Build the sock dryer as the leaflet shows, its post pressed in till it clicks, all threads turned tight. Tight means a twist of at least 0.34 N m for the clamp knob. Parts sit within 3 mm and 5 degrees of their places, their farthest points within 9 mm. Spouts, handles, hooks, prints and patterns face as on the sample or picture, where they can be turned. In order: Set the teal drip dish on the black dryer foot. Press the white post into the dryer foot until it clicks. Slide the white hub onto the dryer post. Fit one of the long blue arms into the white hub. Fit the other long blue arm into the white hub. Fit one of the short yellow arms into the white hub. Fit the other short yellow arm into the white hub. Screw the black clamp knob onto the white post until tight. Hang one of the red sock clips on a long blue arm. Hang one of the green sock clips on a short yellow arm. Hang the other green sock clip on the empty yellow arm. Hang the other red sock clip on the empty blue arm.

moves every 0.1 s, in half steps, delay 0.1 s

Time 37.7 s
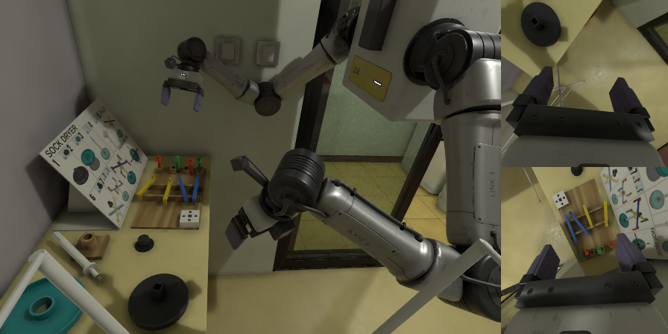C532 R451586467486585449401494516094e522589515 L511602352471590532580505560094e598591322

hold
L506506505
L516518512500498500500
L529534524500492503500
L540548534502486504500
L550560540503480506500
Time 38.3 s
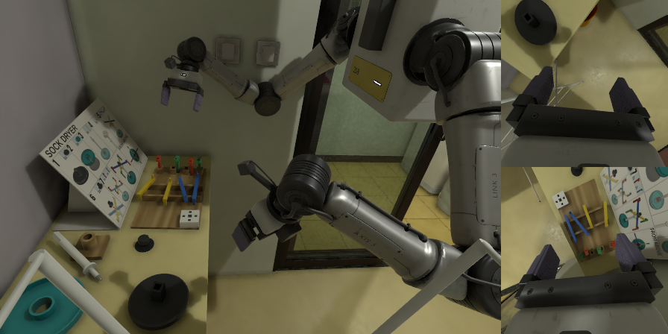C532 R450586467486585449401494516094e522589515 L515607356469590530578506563094e603593324

L554566544502476507500
L557568547502474507500
L560566550502472507500
L563562552500472506500e599534623
L566556552500474503500e596532659
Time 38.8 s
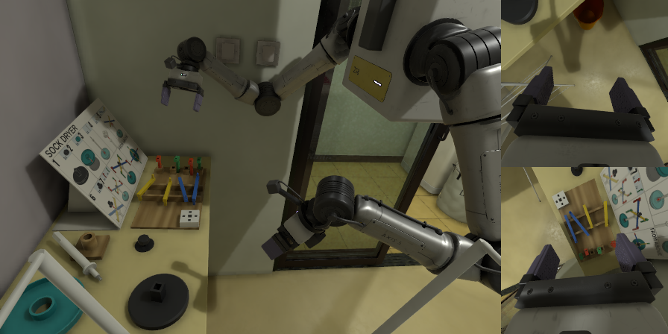C532 R450586467487585449401494516094e522589515 L530625368457587523560509579094e626601340

L569554555500474503500e596508647
L572552552499474501500e591486643
L571550546497474500500e584474642
L569548547497474500500
L561544540497480500500
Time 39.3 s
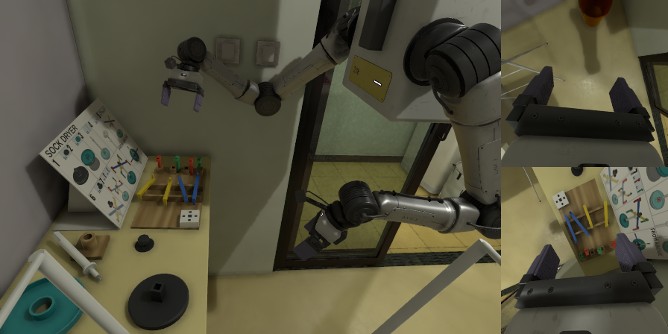C532 R451586467487585449401494516094e522589515 L549639382451587511539510591094e651602380

L551538530499484501500
L536528522500490500500e528470567
L526520519e514478556
L515510511e508486532
Le503494511
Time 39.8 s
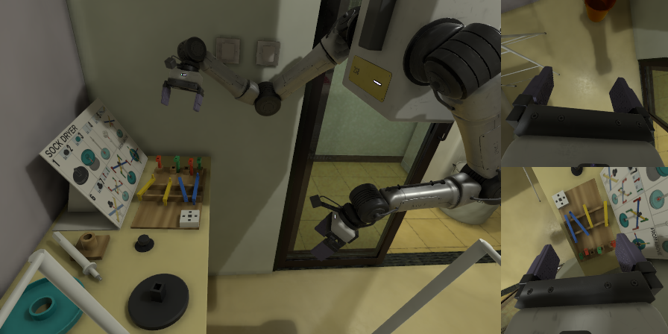C532 R450586467486585449401494516094e522589515 L560647389450587505530511595094e661592401

L501502499
hold
hold
B501500503
B504500511
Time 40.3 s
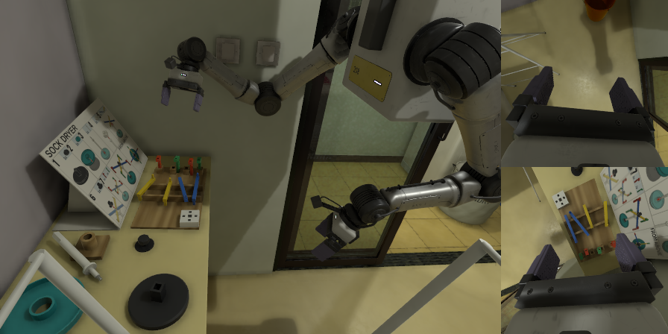C532 R450586467487585449401494516094e522589515 L560647389450587505530511595094e662592402

B508500522
B512500533
B516499543
B520498552
B523498560
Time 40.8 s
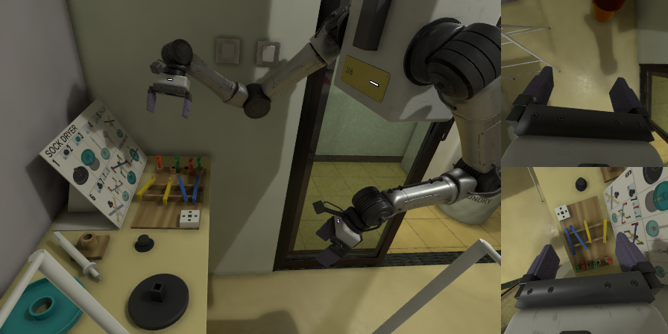C532 R443586448492585448400494504094e511589506 L561647384450587500519511598094e661592407

B526496567
B528494573
B530493577
B530491579
B530488580
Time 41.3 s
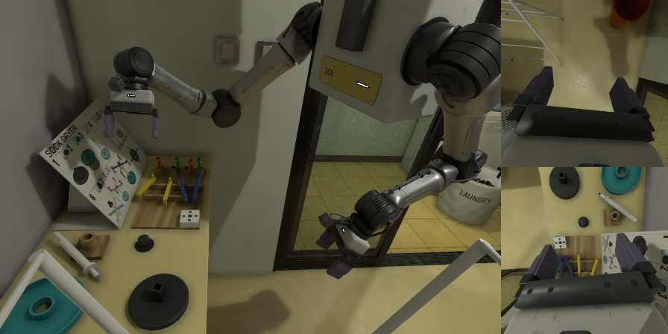C532 R432586406506585448403494478094e484589480 L563647375452587487493511599094e654592422

B529487579
B527486577
B524485573
B521485568
B519486562
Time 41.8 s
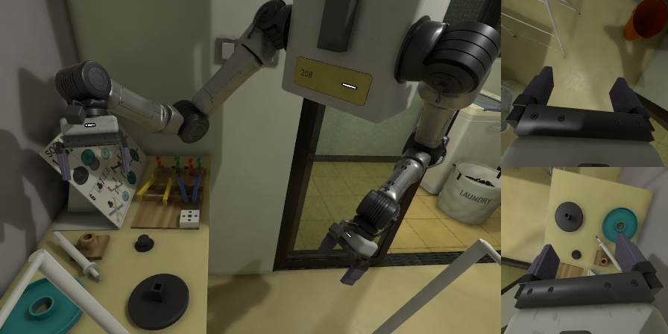C532 R432586363521585452413494451094e460589448 L566647370458587474465511593094e640592441

B516487554
B512488545
B509491535
B506494524
B503496513
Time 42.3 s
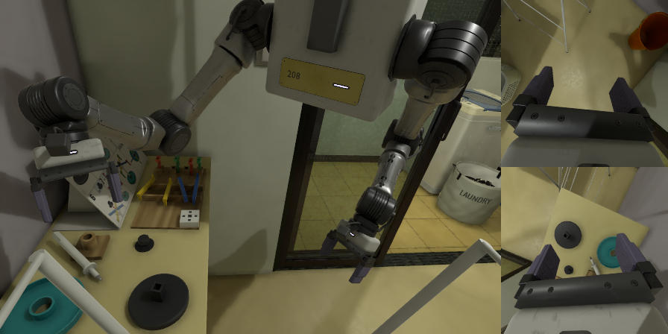C532 R439586339529585456423494437094e451589426 L569647370463587467449511585094e628592454

hold
hold
hold
hold
hold
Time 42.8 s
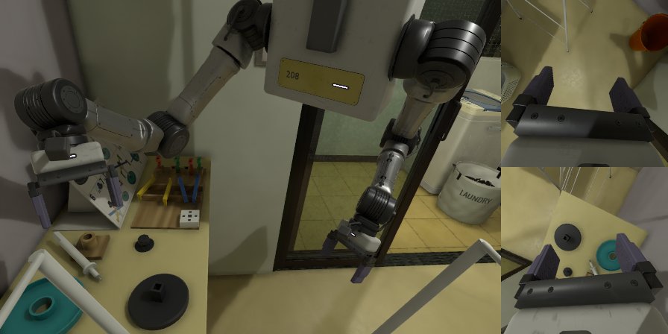C532 R439586338530585456424494436094e450589424 L569647370463587466448511585094e626592455

R490514502500502500475
R480532501500506500500
R465550503500516497500
R455562502498526496500
R448570504497532497500
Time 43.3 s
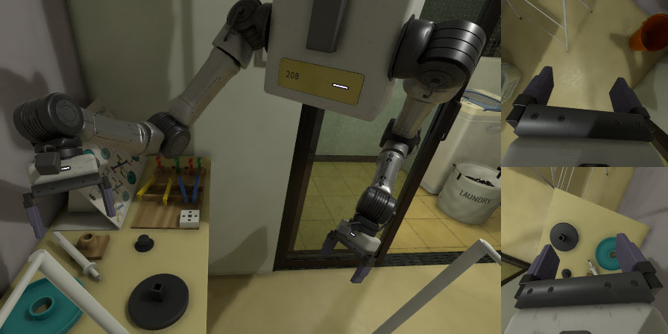C532 R434594338527585454418495442090e450591426 L569647370463587466448511585094e626592455

R445574504497536497500
R443574502496536496500
R443574502496536496500
R443574502497536497500
R443574502496536499500
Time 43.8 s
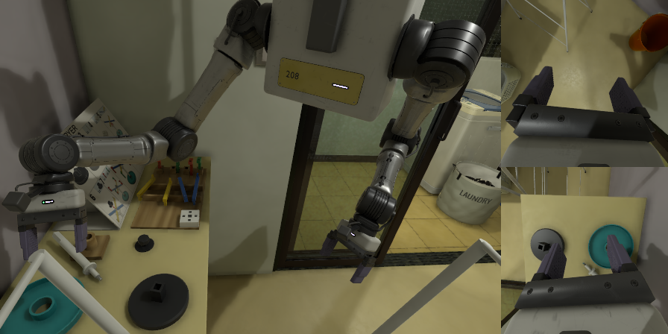C532 R419614339514582445404497472069e454596431 L569647370463587466448511585094e626592455

R445576501494538497500
R445576504493538496500
R448576504493536499500
R452574502492534500500e507502495
R462568500493530499500
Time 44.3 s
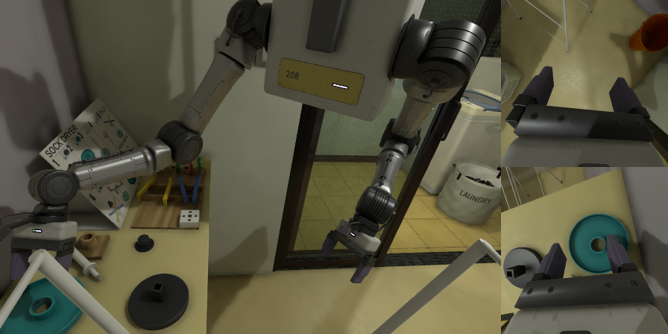C532 R404634339497579439400499504069e458598431 L569647370463587466448511585094e626592455

R472558498494522500500
R483542495497512500500
R493528493499506501500
R497512497
R500506500
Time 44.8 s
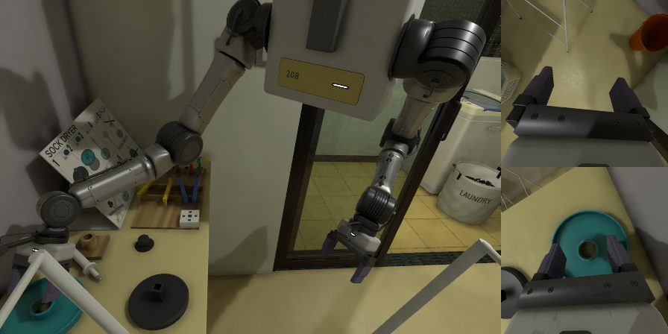C532 R399646339488577437402500519069e458597428 L569647370463587466448511585094e626592455

hold
hold
hold
hold
R500514497
R497528494
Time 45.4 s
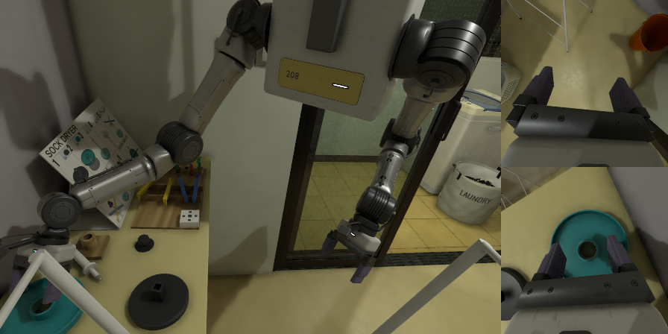C532 R399647339488577437402499519069e458597428 L569647370463587466448511585094e626592455

R497538492
R498536490499500499467
R500530492
R500522494
R500512497
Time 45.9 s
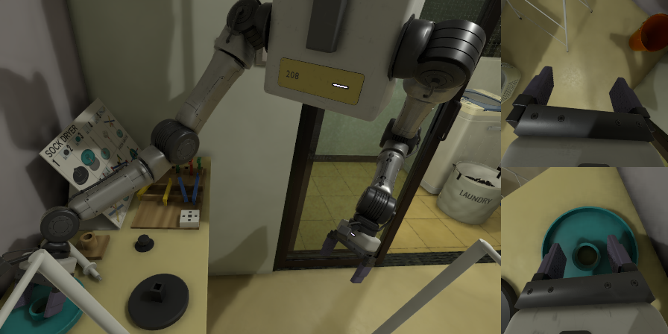C532 R398656336488576436402500519069e457593422 L569647370463587466448511585094e626592455

R500504500
R500500500
hold
hold
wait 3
R500480500
